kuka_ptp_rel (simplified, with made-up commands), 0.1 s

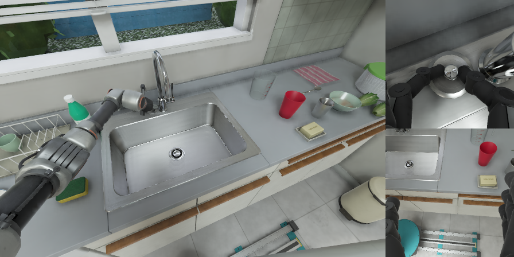R joints 109 128 -70 110 -57 84 -123, 280 -558 624, 73 32 -61, 40 -91 0, 126, tips 0 -75 145, 23 74 147, 0 74 147, -23 74 147. L joints 58 12 -44 41 -147 46 -79, 851 154 198, 66 -9 -74, -17 -99 -3, 14, tips 0 18 144, 23 -91 139, 0 -13 146, -23 -89 139. Torso joints 818. Base. Head -6 48. Camera 128 -8 806, 66 -7 -74, -11 -99 0

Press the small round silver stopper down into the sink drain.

L: PTP_REL {A1 0.07, A2 0.17, A3 -0.06, A4 0.45, A5 0.02, A6 0.37, A7 0.18}
L: GRIP(0.0)
L: SET_ring({ring_x 0.0, ring_y 2.5, ring_z 1.6})
